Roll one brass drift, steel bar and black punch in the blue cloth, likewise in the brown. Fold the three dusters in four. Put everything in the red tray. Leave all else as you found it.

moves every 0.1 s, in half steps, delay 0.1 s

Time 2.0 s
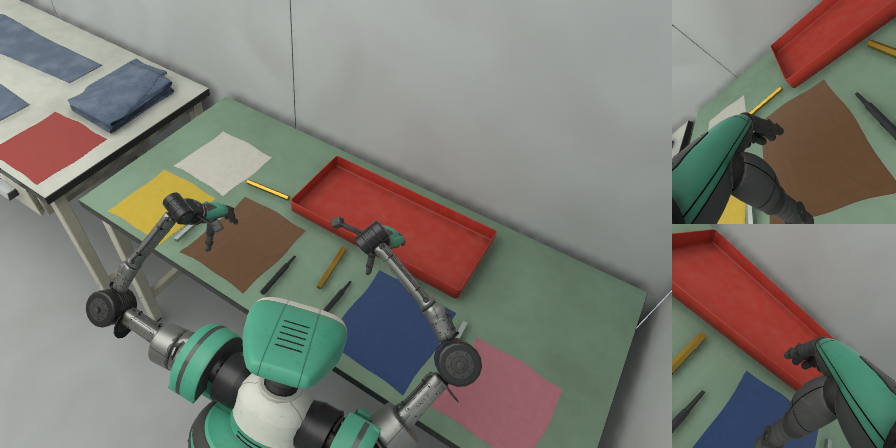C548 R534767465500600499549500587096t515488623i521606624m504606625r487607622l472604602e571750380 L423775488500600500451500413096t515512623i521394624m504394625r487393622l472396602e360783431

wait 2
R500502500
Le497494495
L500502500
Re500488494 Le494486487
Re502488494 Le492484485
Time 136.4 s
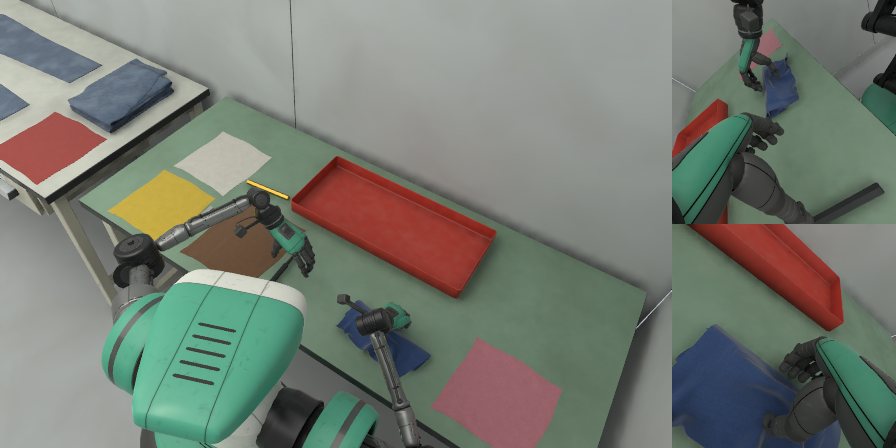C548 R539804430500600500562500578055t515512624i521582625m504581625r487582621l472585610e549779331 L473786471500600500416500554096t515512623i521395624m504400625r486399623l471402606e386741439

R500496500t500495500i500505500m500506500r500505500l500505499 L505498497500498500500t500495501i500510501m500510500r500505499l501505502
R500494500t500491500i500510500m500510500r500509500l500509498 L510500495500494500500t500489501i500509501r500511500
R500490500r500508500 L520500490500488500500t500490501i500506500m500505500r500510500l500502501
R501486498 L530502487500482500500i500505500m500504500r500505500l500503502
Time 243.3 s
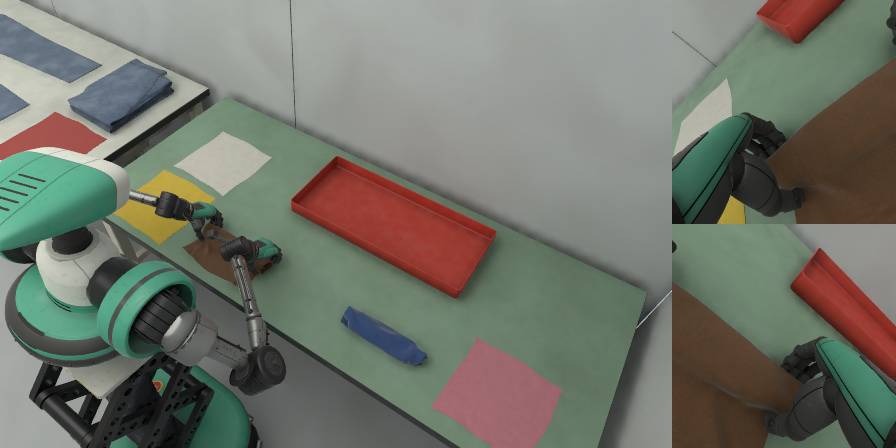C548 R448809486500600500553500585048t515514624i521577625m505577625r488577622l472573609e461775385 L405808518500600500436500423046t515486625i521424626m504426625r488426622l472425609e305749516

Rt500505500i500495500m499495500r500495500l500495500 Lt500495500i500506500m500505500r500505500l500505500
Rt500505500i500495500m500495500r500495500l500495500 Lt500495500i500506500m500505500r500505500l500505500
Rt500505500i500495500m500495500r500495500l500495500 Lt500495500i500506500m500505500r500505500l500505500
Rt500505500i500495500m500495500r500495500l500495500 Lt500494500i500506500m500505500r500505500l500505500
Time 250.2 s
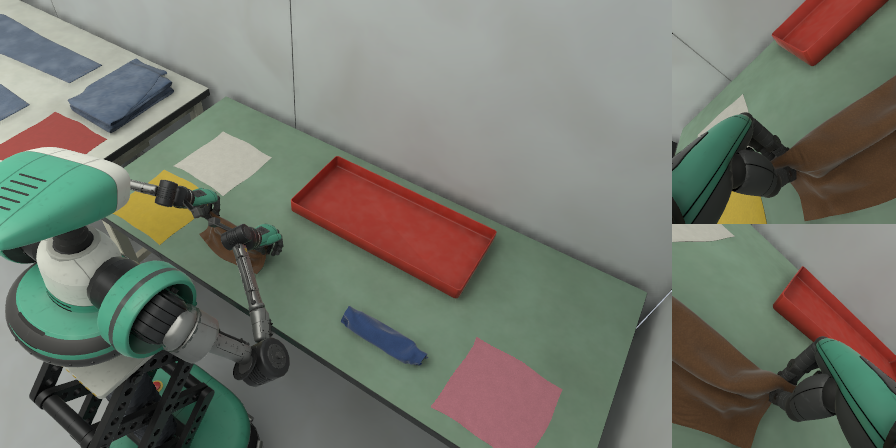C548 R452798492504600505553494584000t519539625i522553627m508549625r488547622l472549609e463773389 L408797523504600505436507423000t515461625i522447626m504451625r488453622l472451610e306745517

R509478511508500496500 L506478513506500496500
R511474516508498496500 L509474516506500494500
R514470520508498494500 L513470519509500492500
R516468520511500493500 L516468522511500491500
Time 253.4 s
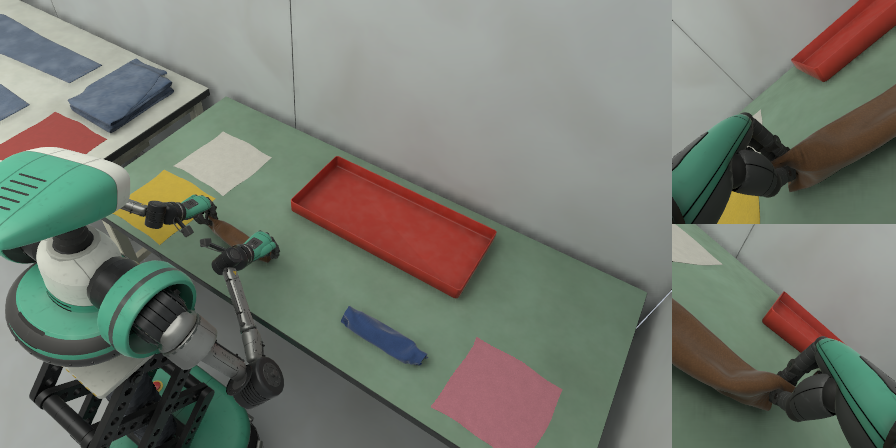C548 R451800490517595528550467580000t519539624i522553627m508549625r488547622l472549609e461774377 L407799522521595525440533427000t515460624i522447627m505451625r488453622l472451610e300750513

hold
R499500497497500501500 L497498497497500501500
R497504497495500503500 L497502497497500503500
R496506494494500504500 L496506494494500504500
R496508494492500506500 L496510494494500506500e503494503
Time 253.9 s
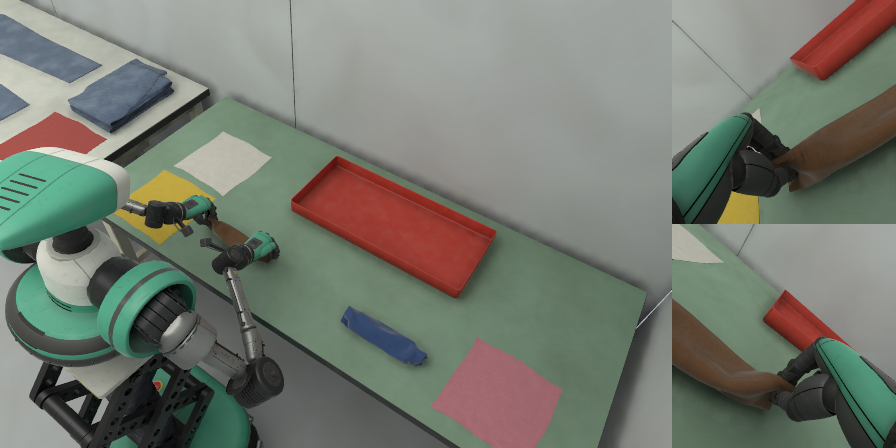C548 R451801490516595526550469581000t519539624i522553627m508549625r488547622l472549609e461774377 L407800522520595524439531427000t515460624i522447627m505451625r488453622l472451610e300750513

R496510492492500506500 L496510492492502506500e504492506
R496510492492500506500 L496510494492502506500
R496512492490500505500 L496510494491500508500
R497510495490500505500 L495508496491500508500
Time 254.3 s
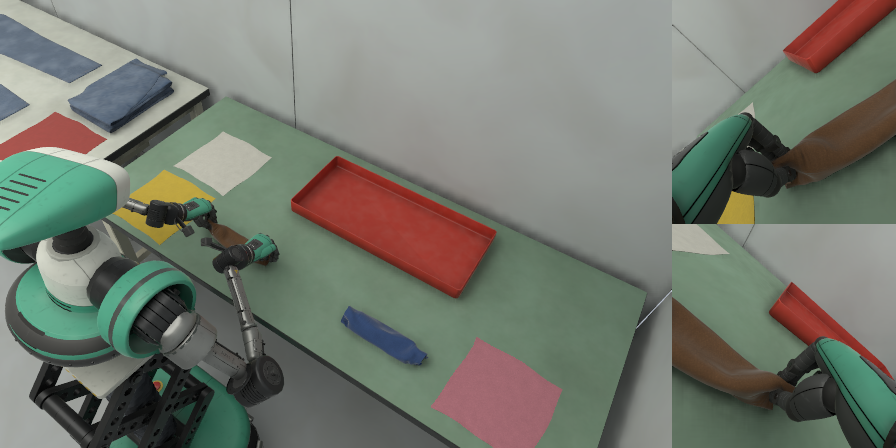C548 R450803489513597521551476582000t519539624i522553627m508549625r488547622l472549609e461775378 L406803520516597519438524426000t515460624i522447626m505451625r488453622l472451610e301749514

R497512497490500505500 L497508497491500508500
R499510497492500506500 L499510497492500506500
R500510500492500506500 L501510498492500506500
R500510500491500508500 L500510500492500506500
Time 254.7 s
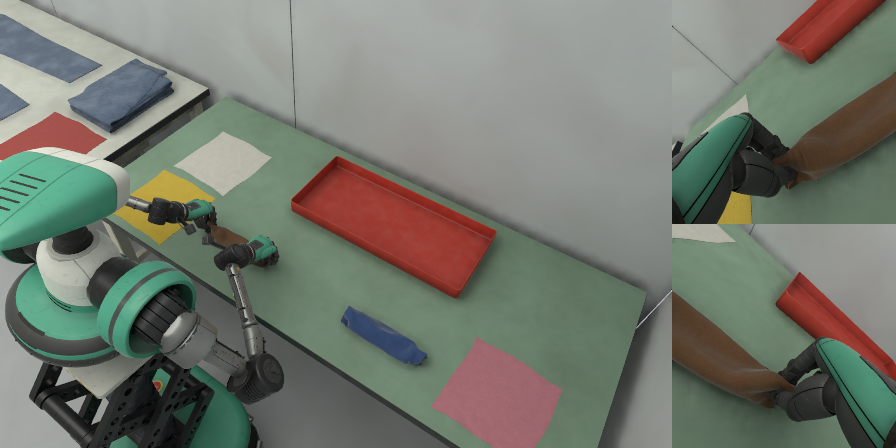C548 R449805488509599514552483584000t519539624i522553627m508549625r488547622l472549609e461775380 L406805520511599513437517424000t514460624i522447626m505451625r488453622l472451610e302749515

R499508502492500506500 L500506500494500506500
R500504500 L500504500496500505500
R500502500497500501500
hold
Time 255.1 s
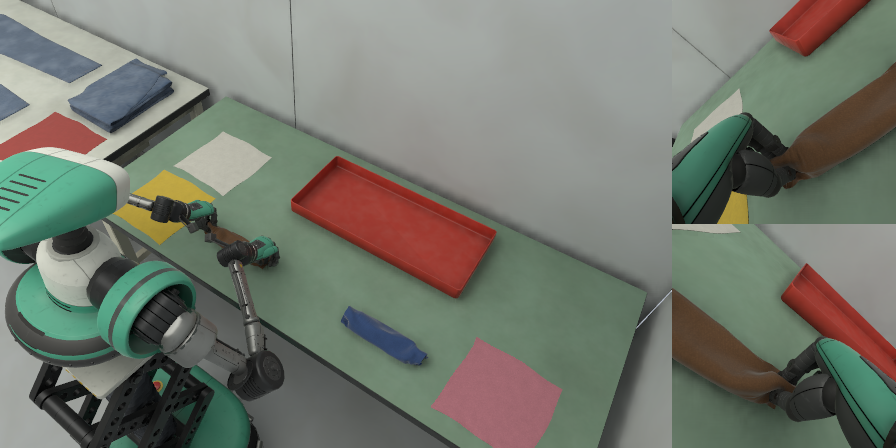C548 R449807488505599510552489584000t519539624i522553627m508549625r488547622l472549609e461775382 L405807520507599508437511424000t514460624i522447626m505451625r488453622l472451610e303749515

hold
hold
R500504500t501533482i497479490m497493495r499503501l499503501 L500502500t505466483i497522490m500506496r499497500l499497501
Rt498510495i499499498m497508500r498515502l496514503 Lt502491495i499501498m499490500r499485502l497485503
Rt497480501i499523501m499529502r498531501l498529502 Lt501522501i500475501m500475502r499468501l499471502
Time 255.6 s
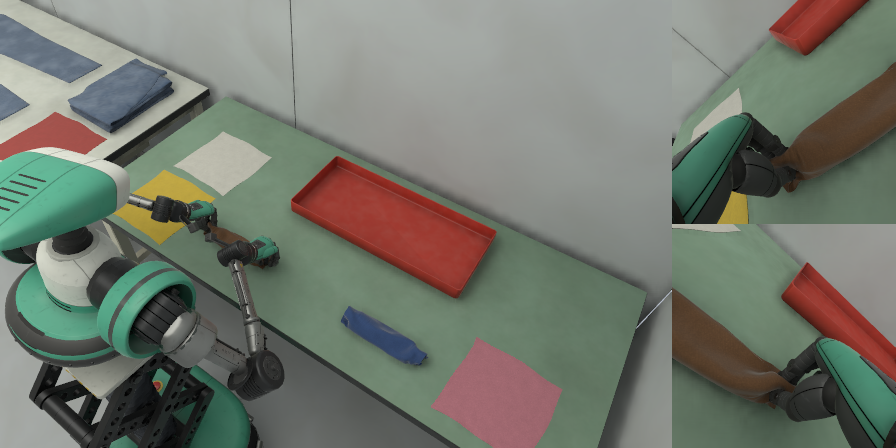C548 R449807488505599509553490584000t518539624i522554627m507549625r488548622l472550610e461775382 L405807520507599508437511423000t514460624i522447626m504451625r488452622l472450610e303749515

Rt497468501i499529500m499531502r500531500l501530499 Lt501532500i499470499m500472501r500470500l501472500
Rt498466501i499524499m499522500r502518498 Lt501533501i499477499r501483498l503479497
Rt499482499i500513498m499512499r502510498l502511498 Lt500516499i499488498m500486499r501490498
Rt500495499r501505499l501506499 Ll501494498
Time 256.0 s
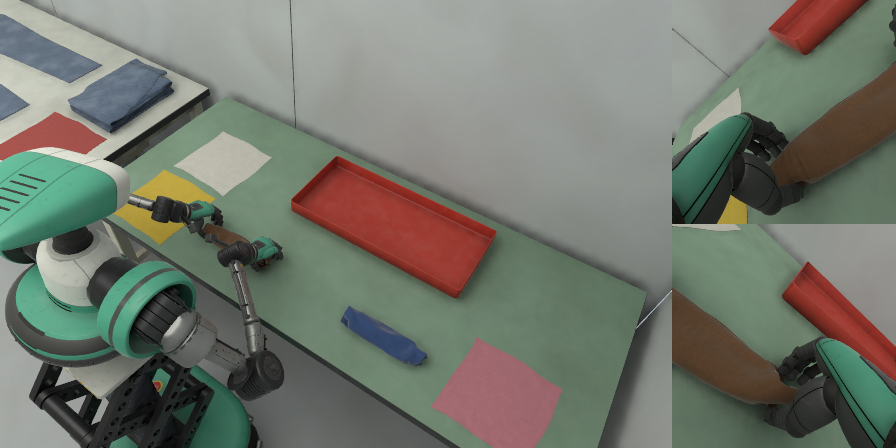C548 R449808488505599509553490584052t515513625i521581627m504579626r487581623l471582611e460775382 L405807520507599508437511423052t515487625i521419626m504422626r487420622l471418611e303749515

Rl501503499
Rt500501500 Lr500498500
hold
Lt500499500
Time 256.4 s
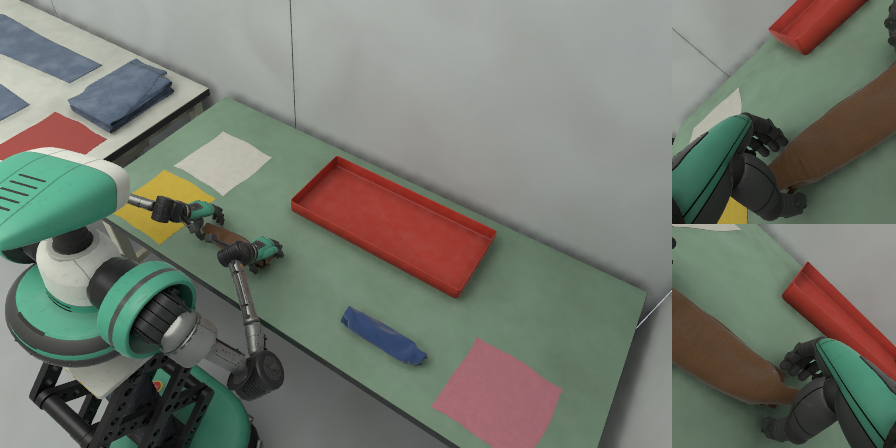C548 R449808488505599509553490584063t515508624i521586626m504585626r488585622l472588609e460775382 L405807520507599508437511423063t515492624i521415625m504414626r487414621l472413609e303749515

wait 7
R501492498498500499500t500495500i500505500m500506500r500506500l501502500 L500492500497500501500t500505500i500495500m500495499r500495500l500495499
R503484499497500501500t500494500i500506500r500507500l501503499e510490508 L500484500t500507500i500494500m500494499r500494500l500494499
R503472499495500503500m500505500l500504499 L500472500497500503500m500495500r500495500
R503468499494500504500l500503499 L500468500494500504500
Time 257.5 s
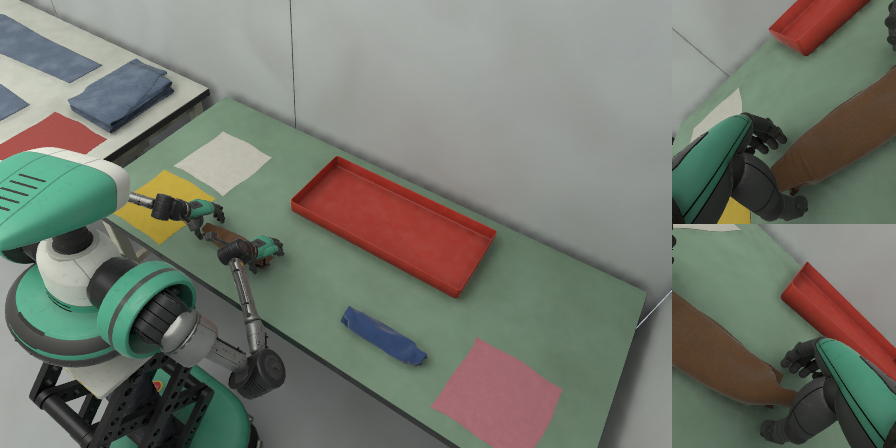C548 R450806488505600508553491585072t515503624i521591626m504591626r488591622l473590609e461775382 L405805520506600507437509423072t515497624i521410625m504409625r487409622l472408608e303748515

R500466500494500504500 L497466501494500504500
R500468500495500503500 L495468503494498504500l500498499
R496468499495500503500 L491470501
R489470496497502503500 L486472497497496503500
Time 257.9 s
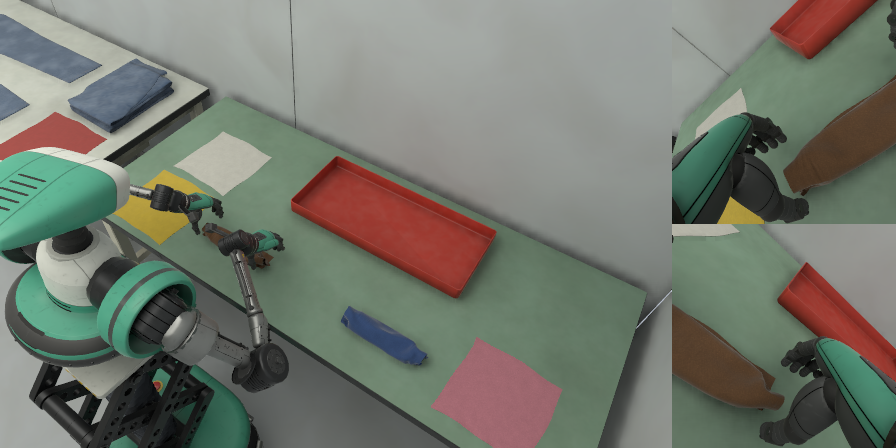C548 R450799488503600504553495585074t515502624i521592626m504592626r488592622l473593608e463773386 L405798520503600503437504422075t515499624i521409625m504408625r487408622l473409609e303746516

R481472494497502503500 L479472493497496503500
R477472492 L473474491497496503500
R474474489497500501500 L470476490497498503500
R470478488496502501500 L468480489497498503500
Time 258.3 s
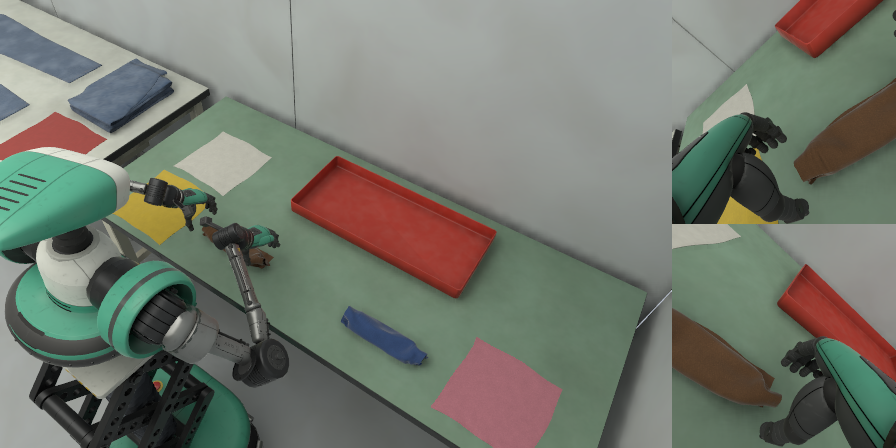C548 R446793486501600502554498584074t515502624i521592626m504592626r488592622l473593608e463773389 L400793518501600501439502421075t515499624i521409625m504408625r487408622l473410609e301743517

R474484489 L472484490497498503500
R479488493497500501500 L477490492
R489494496 L489494496
hold
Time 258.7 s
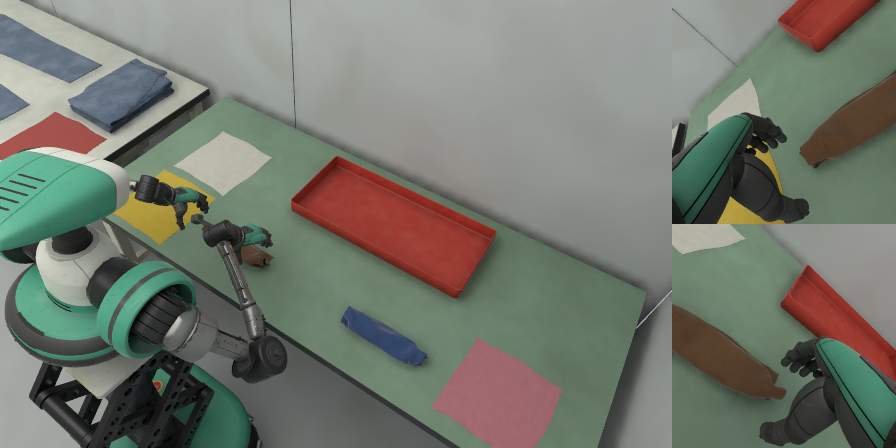C548 R441790484500600500554500584074t515502624i521592626m504592626r488592622l473593608e462774391 L395790517500600500440500420075t515499624i521409625m504408625r487408622l473410609e296741516

hold
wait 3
Lt500501500i500497500m500506499r500501500
Lt500505500i498493500m500523491r500517497l500503501
Lt500510500i496489499m501543470r501543479l503531498
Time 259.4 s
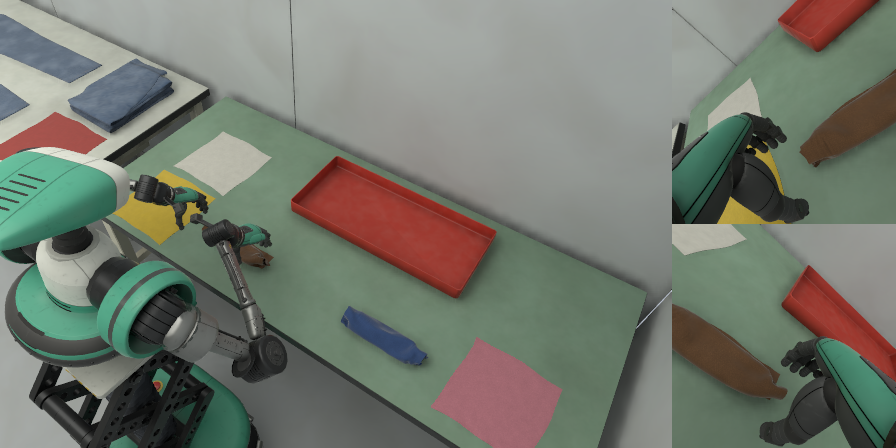C548 R441790484500600500554500584074t515502624i521592626m504592626r488592622l473593608e462774392 L395790517500600500440499420075t515499624i521408625m504410625r487408622l473410609e296740516

Lt500511499i495490498m502538456r502546460l506551478
Lt500508499i497494499r502529451l505542454
Lr502509468l502517458
Lm501502493l500500479
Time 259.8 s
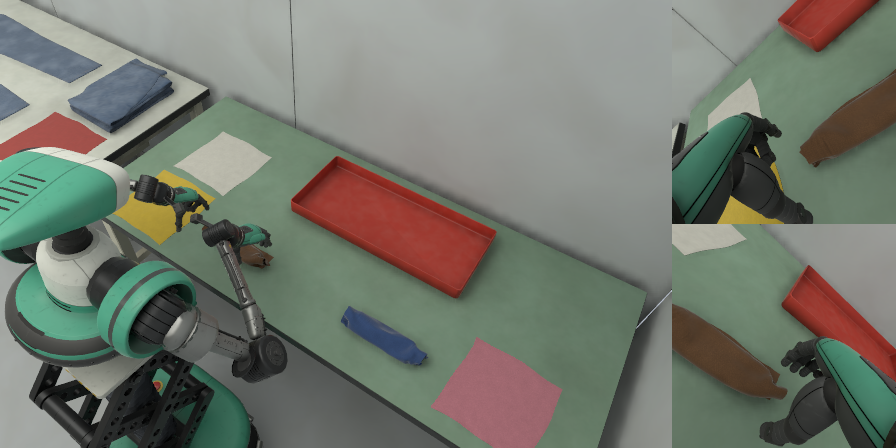C548 R441790484500600500554500584074t515502624i521592626m504592626r488592622l473593608e462774392 L395790517500600500440499420071t515511623i516395624m505455582r489459581l479462585e296740516

Lm501500495l500498493
Lr500500498l500499497
Rt500498500i499502500m500495499r500499500 Ll500499497
Rt500494500i497507500m500477491r500483497l501493502 Ll501500498
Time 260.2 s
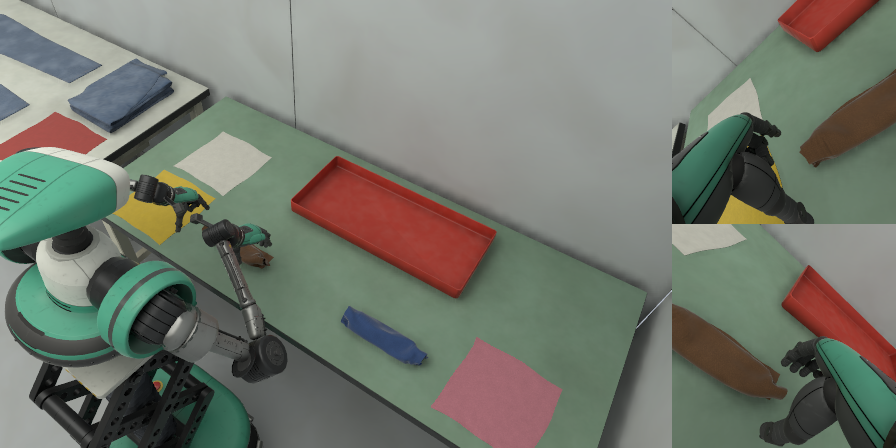C548 R441790484500600500554500584074t515502624i521592626m504592626r488592622l473593608e462774392 L395790517500600500440499420072t515512623i516395624m507456575r490460567l478461562e296740516

Rt501489500i496511499m501457470r500461482l503468500
Rt501489499i496510498m502461456r502454459l507447479 Ll500500499
Rt500493498i497506498m501479465r502471454l505457455
Rt500497499i498503499r502489470l502483456
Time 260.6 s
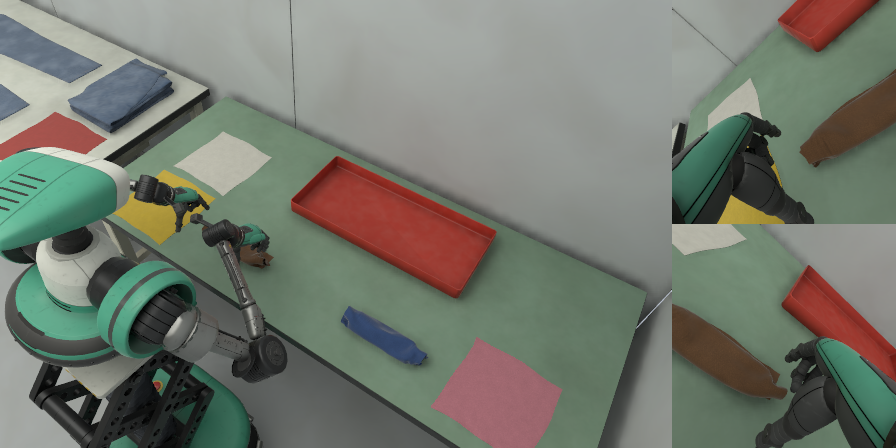C548 R441790484500600500554500584070t515491624i517603625m505549595r488551601l476556605e462774392 L395790517500600500440499420072t515512623i516395624m507456575r490460566l479461560e296740516

Rm501499493l500499477
Rm501500495r500500497l500502493
Rr500500495l500501497
Rr500501497
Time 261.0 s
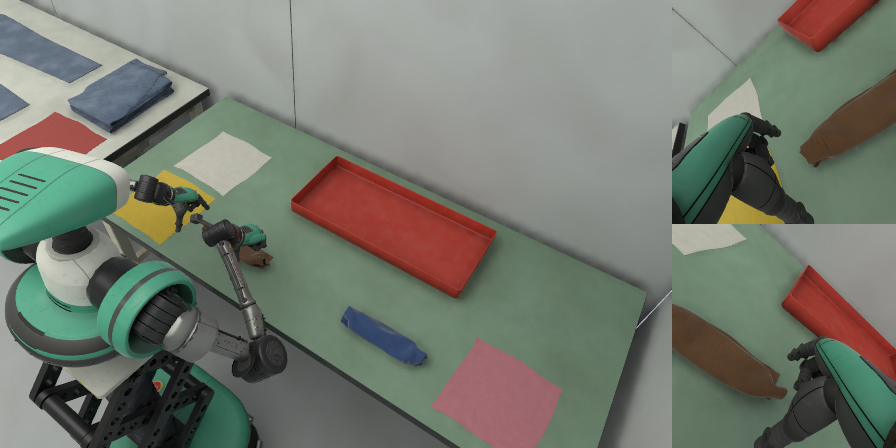C548 R441790484500600500554500584072t515488623i515606624m506543576r490540570l479538562e462774392 L395790517500600500440499420072t515512623i516395624m507456575r490460566l478461560e296740516

Rr500500498 B500505500
Rr500500499 B501513500
B503524500
B504535500
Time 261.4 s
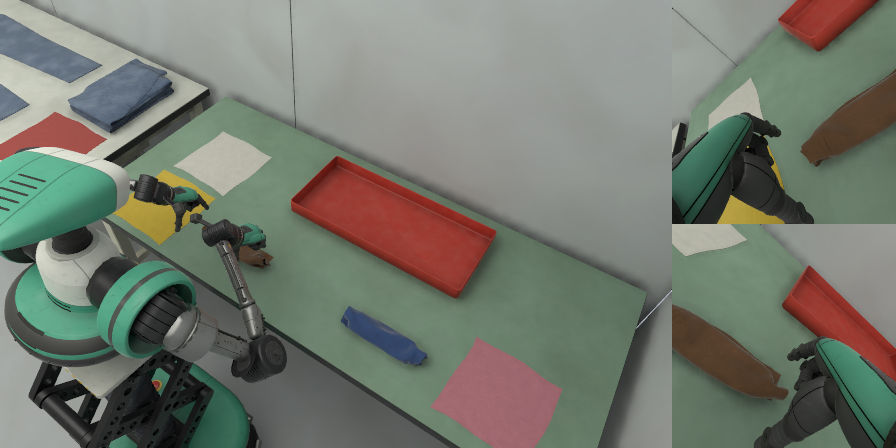C548 R440790485500600500554500584072t515488623i515606624m507543574r490541567l478539560e460774393 L394790517499600500440499420072t515512623i516395624m507456575r490460566l478461560e294740517

B504545500
B505552500
B505558500
B506562500
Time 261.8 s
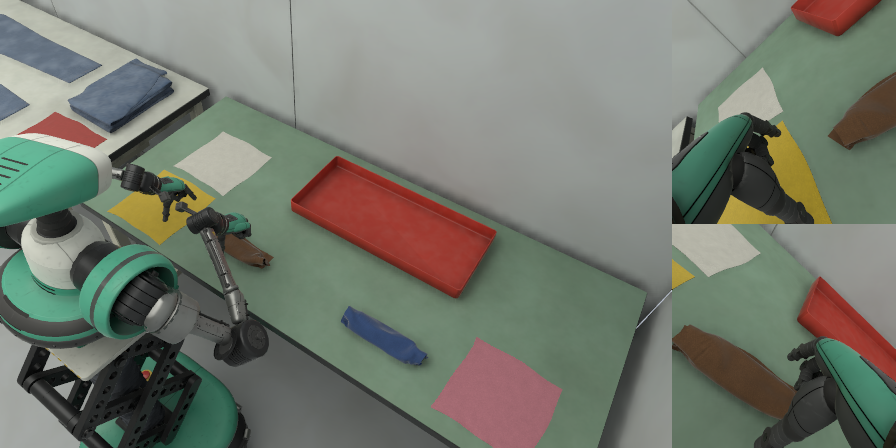C548 R427790496500600500554500584072t515488623i515606624m507543574r490541567l478539560e447774404 L381790529500600500440499420072t515512623i516395624m507456575r490460566l478461560e282740528

B506564500
B507565501
B506564501
B506560500
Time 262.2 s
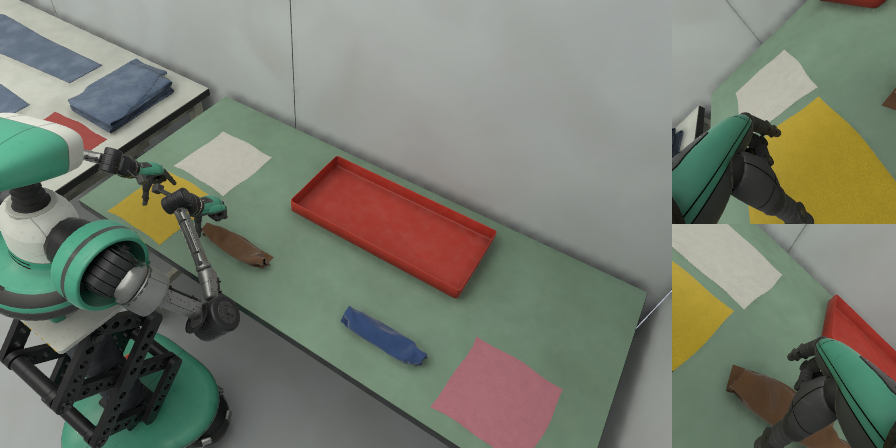C548 R407790513500600500554500584072t515488623i515606624m507543574r490541567l478539560e428774421 L361790546500600500440499420072t515512623i516395624m507456575r490460566l478461560e262740545

R501498498 B505555500
B505548500
B504540500
B503530500
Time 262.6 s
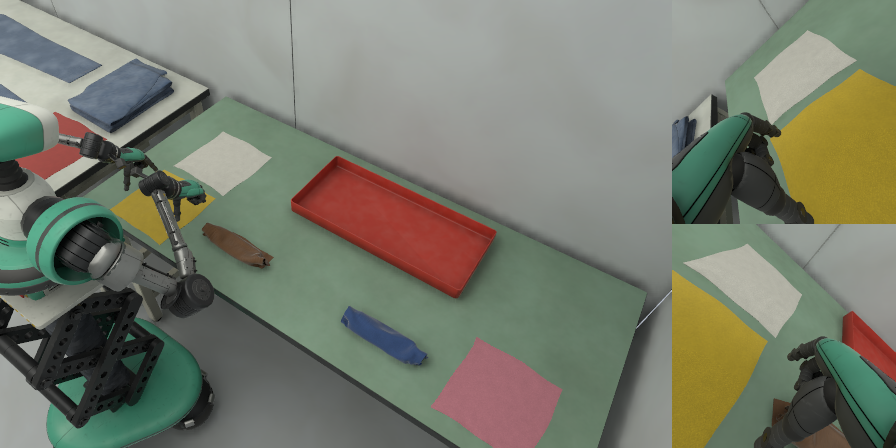C548 R389790528500600500554500584072t515488623i515606624m507543574r490541567l478539560e410774436 L343790561500600499440499420072t515512623i516395624m507456575r490460566l478461560e244740560

B502520500
B501509500
hold
hold
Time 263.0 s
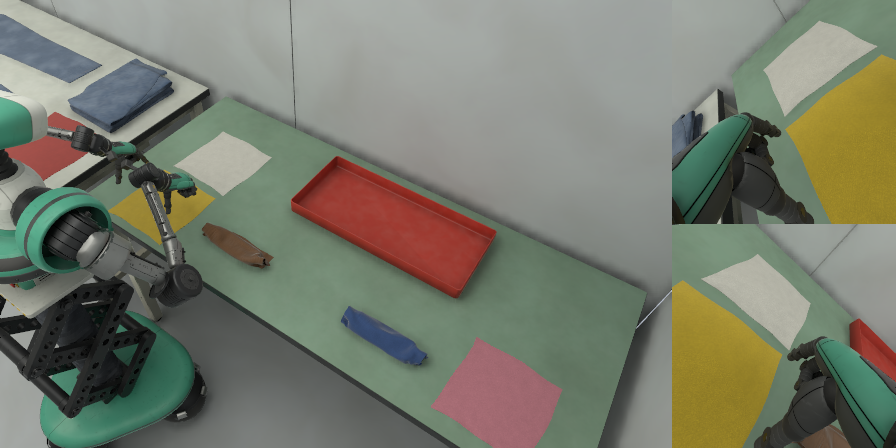C548 R382790535500600500554500584072t515488623i515606624m507543574r490541567l478539560e403774442 L336790567500600499440499420072t515512623i516395624m507456575r490460566l478461560e237740566

hold
hold
hold
hold
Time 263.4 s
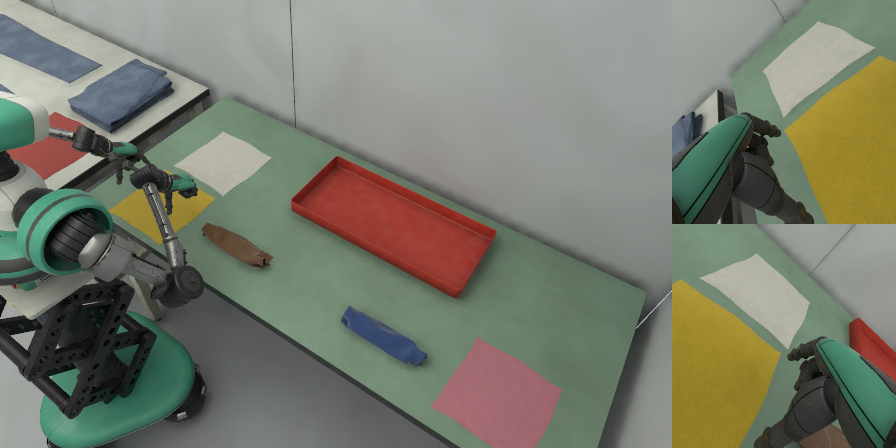C548 R383790534500600500554500584072t515488623i515606624m507543574r490541567l478539560e403774441 L336790566500600500440499420072t515512623i516395624m507456575r490460566l478461560e237740565

hold
R501502498t500510502i500489502 L501502498t500495501i499504501
R501506498t500515502i500484502 L500506500t500490501i499510501
R501512498t500515501i500485501 L500512500t500488501i500512501
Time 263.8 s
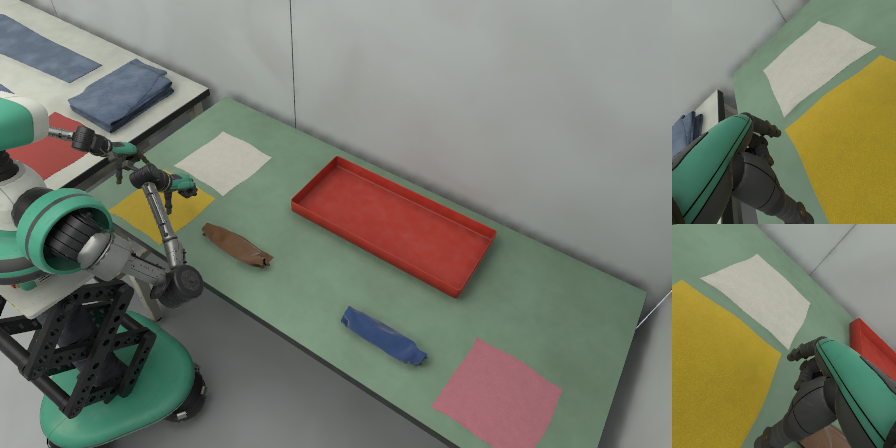C548 R382790534500600500554500584068t515490624i515603624m507543574r490541567l478539560e403774442 L336790566500600500440500420070t515511623i515396624m507456575r490460566l478461560e237740565

R501516498t500510500i500489500 L500516500t500487500i500513500
R499520497500502500500t500509500i500489500 L499520497500498500500t500487500i500512500
R499522497t500511500i500489500 L499522497t500487500i500513500
R499524497t500510500i500489500 L500524500t500487500i500513500
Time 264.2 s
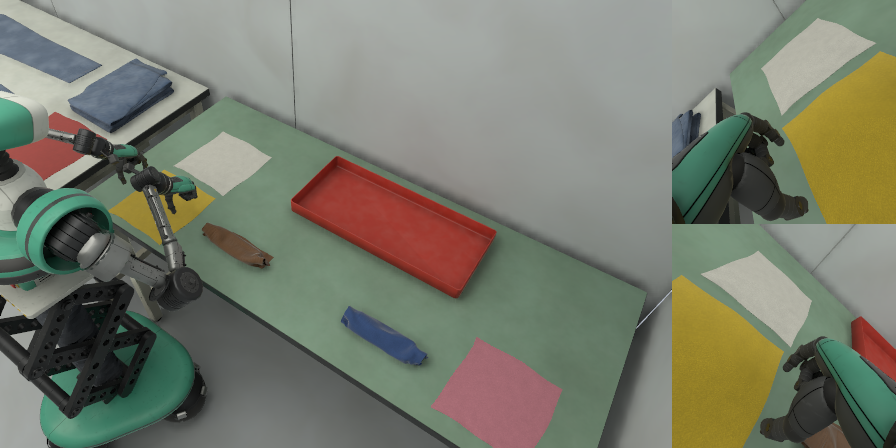C548 R382793534500600500554500584041t515507625i515584626m507543574r490541567l478539560e403775440 L336793567500600500440499420045t515494624i515413625m507456575r490460566l478461560e237742565

R501524498t500509500i500488500 L500524500t500488500i500512500
R501524496t500508500i500494500 L500524500500498500500t500491500i500510500
R499522496500502500500 L500522500t500492500i500505500
R499522497t500509498i501489497m500500499r500500499l501500499 L500522500t500498500i500503500
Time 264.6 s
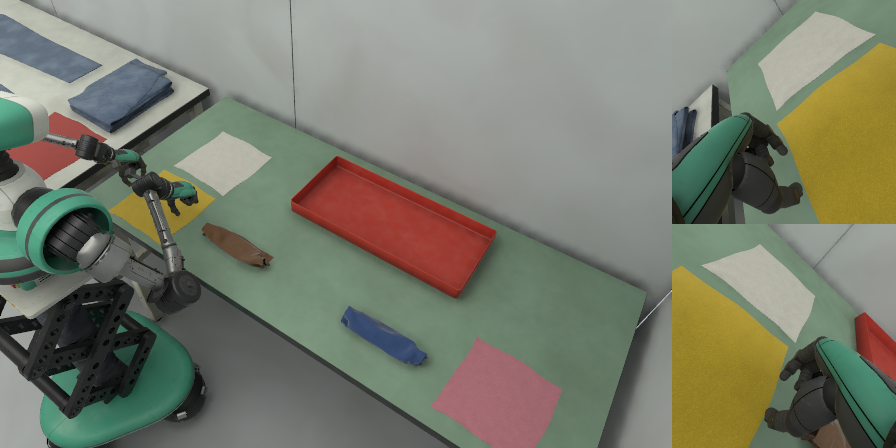C548 R382798533500600500555500584022t515519625i515570626m507543574r490541567l478539560e402775437 L336798566500600500441499419022t515480624i515429625m507456574r490460566l478461560e238744564

R499522497t500502500i500498500m499500500l501500500 L498522499t500497500
R499522497t500504499i500497499 L498522499500498500500t501495499i501507499m500500499
R501518498t501514497i501489497m500500498r500500498l500500498 L500518500t500499500i500501500m499500500
R501514498t500501500i499502500m500500501r500499500l500499500 L503514499
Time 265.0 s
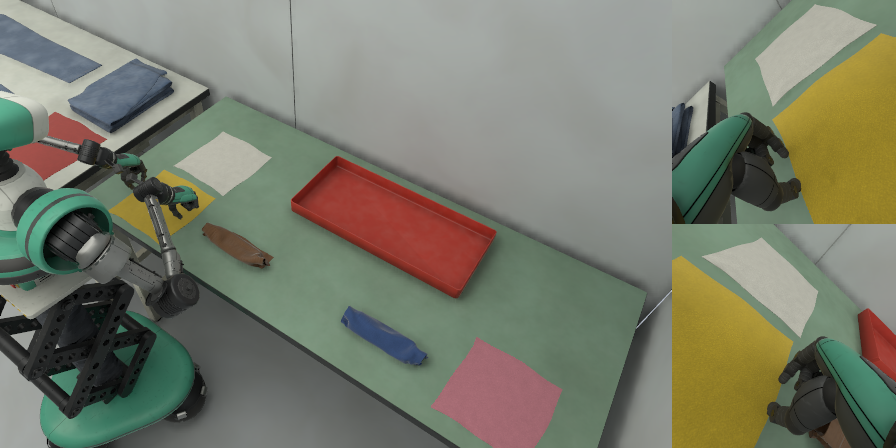C548 R382803533500600500555500583015t515525624i516566625m506543574r490541566l479539560e401776435 L336803566499600500442499419015t515475624i515433625m507456574r490460566l478461560e238745564

R501508498i499506502 L501510498
Rr500500501l500500501
hold
R500500500
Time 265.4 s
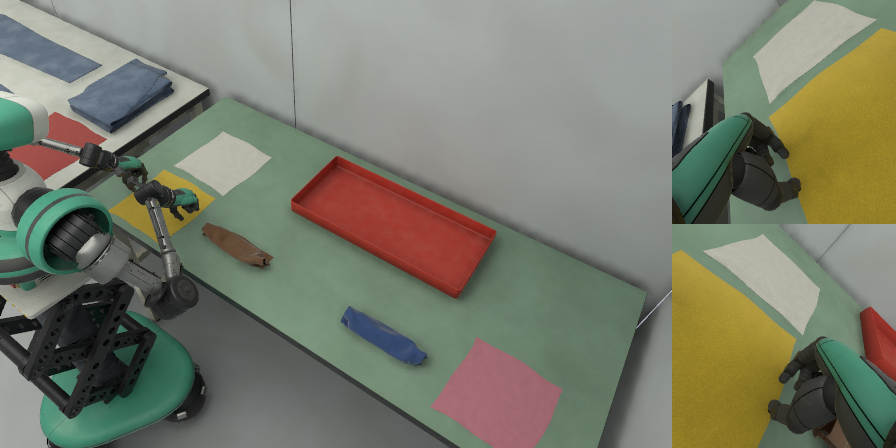C548 R382805532500600500555500583013t515527624i515567626m506543575r490540566l479539560e401776434 L336805566499600500442499419016t515475624i515433625m506456574r490460566l478461560e238746563

Rt500499500
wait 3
R498502499 L500502500
R498506499 L502506501
R499510497 L503510499
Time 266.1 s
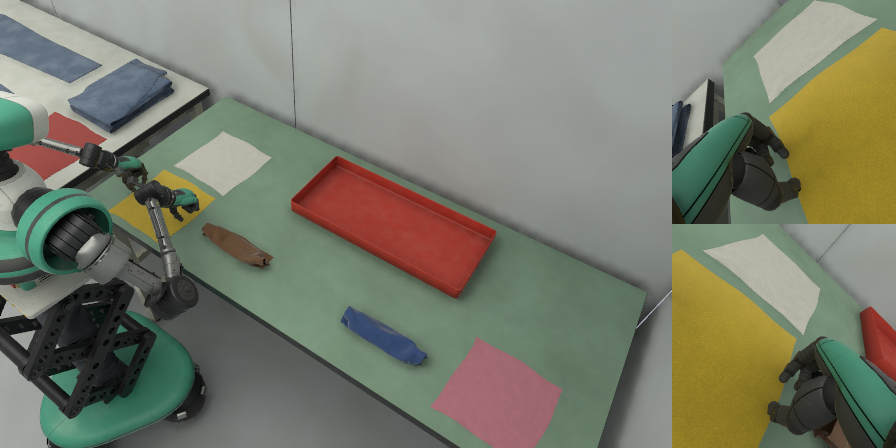C548 R382805532500600500555500583015t515525624i515568626m506543575r490540566l479539560e401776434 L336806566500600500442499419016t515475624i515433625m506456574r490460566l478461560e238746563

R501512498 L503512499
R501514498 L502514501
R500514500 L502514501
R500512500 L503510499
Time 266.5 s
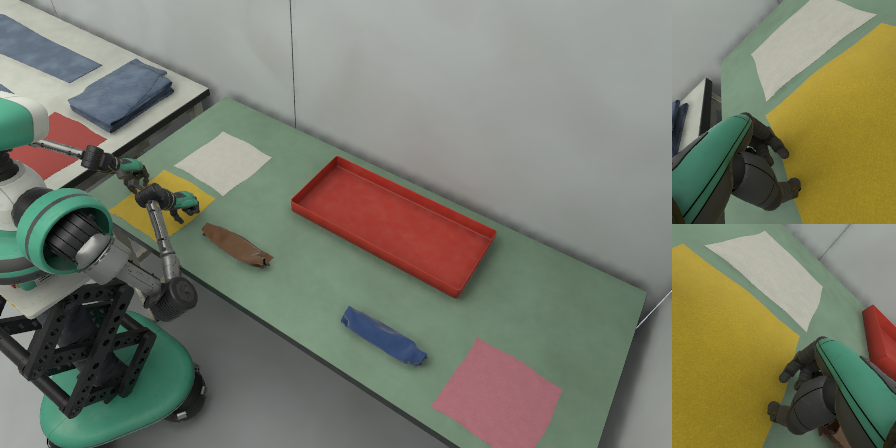C548 R382808532500600500555500583015t515525624i515568626m506543575r490540566l479539560e400777433 L337808566499600500442499419016t515475624i515433625m506456574r490460566l478461560e239748563

R501508498 L501508498
R501508498500502500500i500501500 L501510498t500499500i499498500
hold
hold
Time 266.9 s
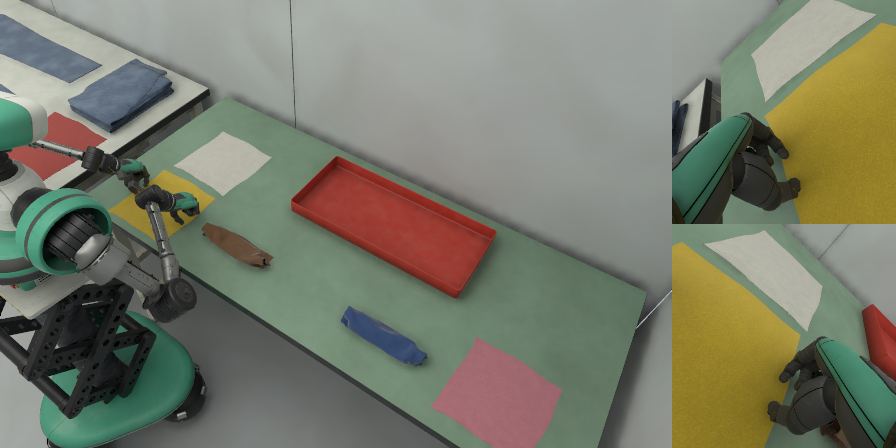C548 R382809532500600501556499583015t515526624i515568626m506543575r490540566l479539560e400777433 L337809566500600500442500419016t514475624i515433625m506456574r490460566l478461560e239748563

hold
Rt500502501i500497500 Lt501497500i500500501
Rt500504500i500495500 Lt501495500i500503501
Rt500505500i500495500 Li500504500
Rt500505500i500494500 Lt500496500i500505500
Rt500504500i500494500 L499510497497500501500t500496500i501506500
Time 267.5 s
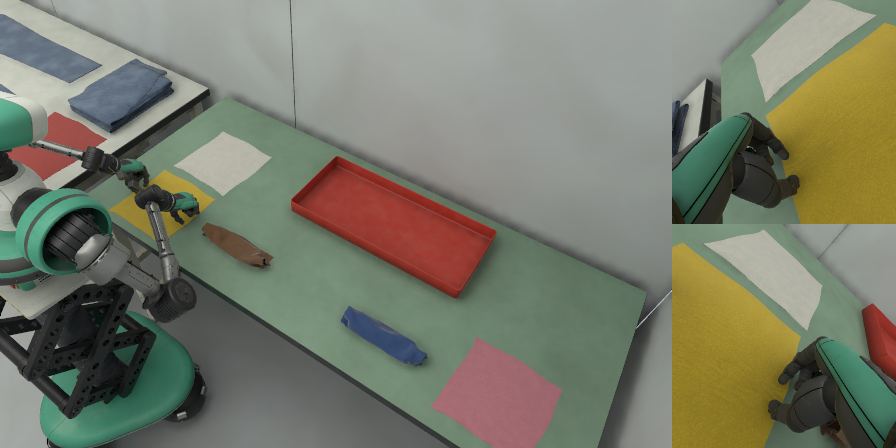C548 R382809532500600500556500583010t515528624i515564626m506543575r490540566l479539560e400777433 L337808566500600501442501419011t515471624i515434626m506456574r490460566l478461560e239748563

Rt500504500i500494500 Lt500496500
Rt500504500i501494500 Lt500496500i501505500
Rt500504500i501494500 Lt500496500i500505500
Rt500504500i501494500 Lt500496500i500505500
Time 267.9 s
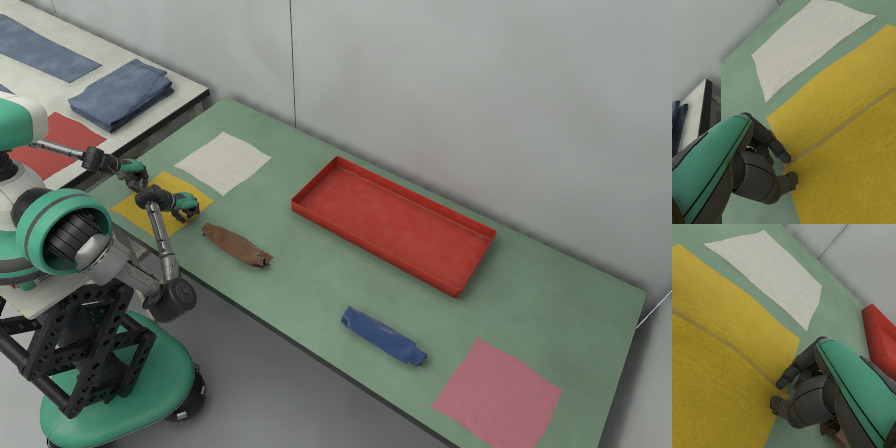C548 R382809532500600501556499583002t515533624i516557626m506543575r490540566l479539560e400777433 L337808566500600500442501419003t515466624i516441626m506456574r490460566l478461560e239748563

Rt500505500i501494499 Lt500496500i501505500
Rt500505500i501494498 Lt500496500i501505500
R500508500t501506499i501494498 L498510499t500496500i501505499
Rt501508497i501491497m500500499 Lt500495500i501506499
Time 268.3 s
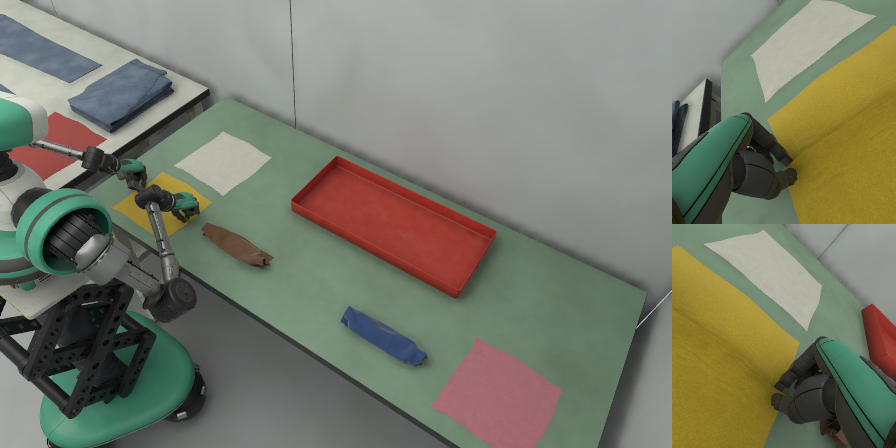C548 R382809532500600500556500583000t515537625i517552626m506543575r490540566l479539560e400777433 L337808566500600500442500419000t515462625i516446626m506456574r490460566l478461560e239748563

Rt503522490i504476489m500500497r500500497l500500498 Lt500494500i500502500
Rt505535482i507464479l501500497 Lt500491497i501510497
Rt505538479i508462476m500500497r500500497 Lt502476490i504525489m501500497r500500498l501499498
Rm500500497r500500497l501501497 Lt505463480i508538478r500500497
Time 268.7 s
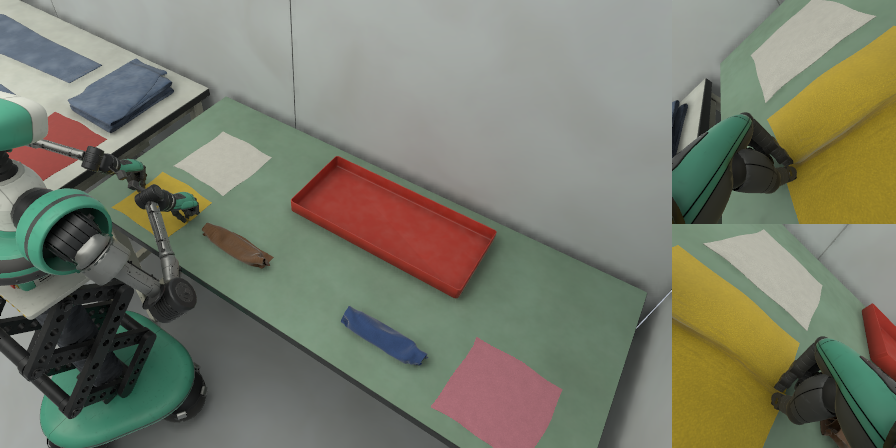C548 R382809532500600500556500583000t515537624i517551625m506543572r490540564l479539558e400777433 L337808566500600500442500419000t515460625i516446626m506456574r490460566l478461560e239748563

Rt505538479m500500497r500500497 Lt506460477i509540475m500500497r500500497l501500497
Rm500500497r500500497l500500498 Lm500500497r500500497l500500498
Rm500500497r500500497l500500498 Lt507461478m500500497r500500497l500500498
Rm500500497l500500498 Lm500500497r500500497l500500498
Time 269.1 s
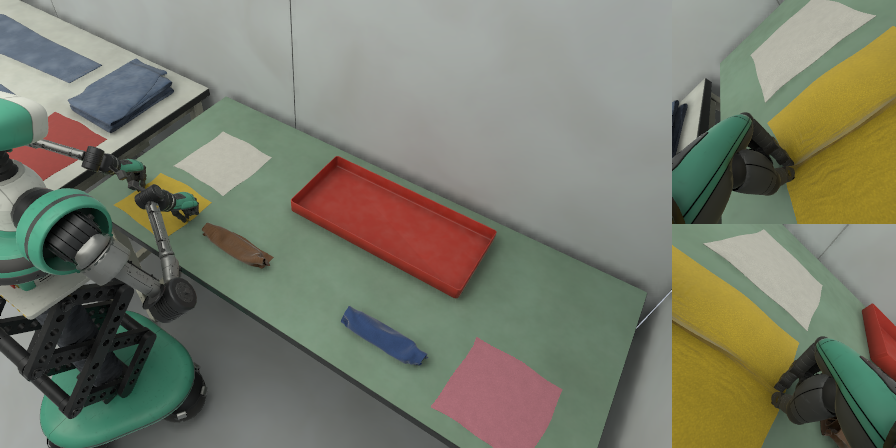C548 R382809532500600500556500583000t515538624i517551625m506543568r490540560l479540555e400777433 L337808566500600500442500419000t513460625i517449626m506456570r490460562l479460557e239748563

Rm500500497r500501498l500501498 Lm500500497r500500497l501499498
Rm501500497r500501498l500501498 Lm500500497l501499498
Rm500501498 Lm500500497r500499498l500499498
Rr499501499l500501499 Lm500500497l500500498
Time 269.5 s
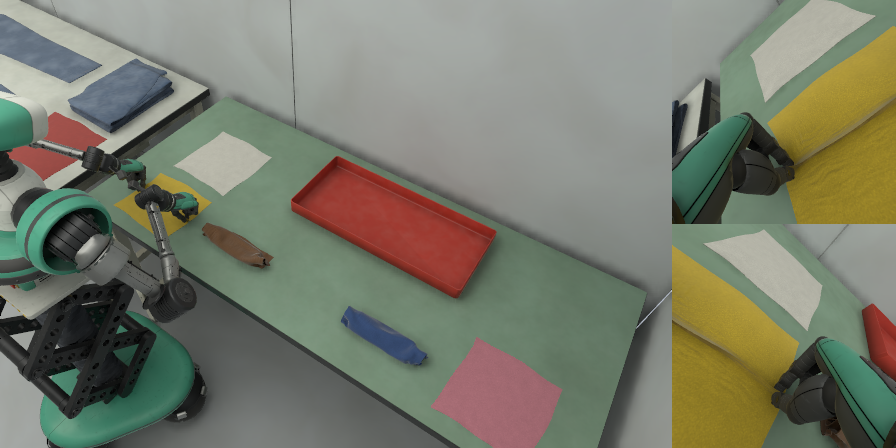C548 R382809532500600500556500583000t515538624i517551625m506543565r490541557l478541552e400777433 L337808566500600500442500419000t513459625i517449626m506456566r490460559l479460554e239748563

Rm500501499 Lr499499498l500500498
Rr500502499 Lm500499498l500499498
Lr500499499
Lr500498499
hold
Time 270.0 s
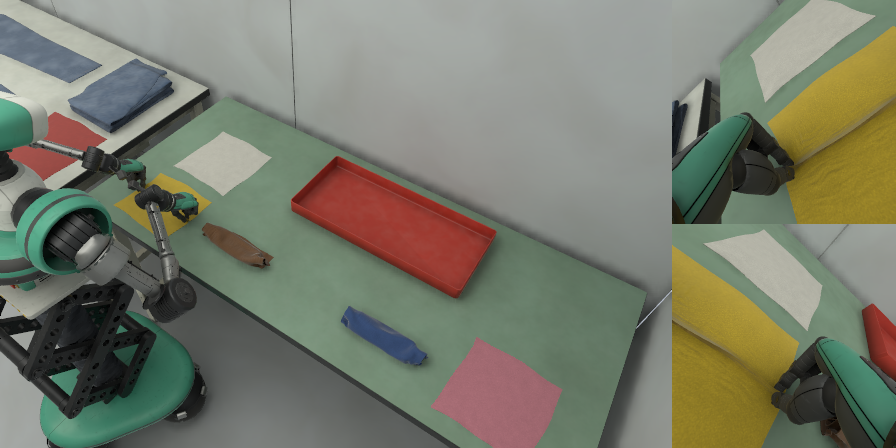C548 R382809532500600500556500583000t515538624i517551625m506545563r490543556l478542551e400777433 L337808566500600500442500419000t513459625i517449626m506455563r490458556l478458551e239748563

hold
R502498501 L497500501
R501490503 L499492502
R503478505 L504480506
R503466505 L506468506e506484508
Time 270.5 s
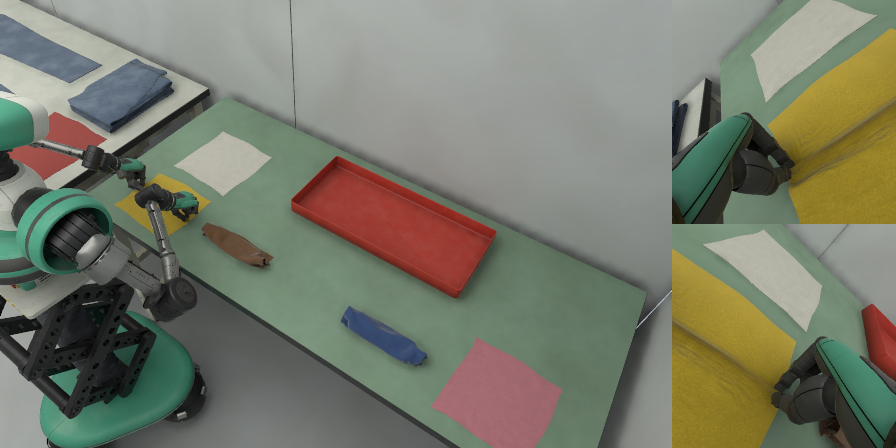C548 R382808532500600500556500583000t515538624i517551625m506545563r490543556l478542551e400777433 L337808567500600499442499419000t509458624i517450625m506455563r490457556l478458551e239748563

R504456508 L508456507e507480511
R507452511 L509450511t511463479
R510450514 L510452514
R512452515e513488530 L511452516
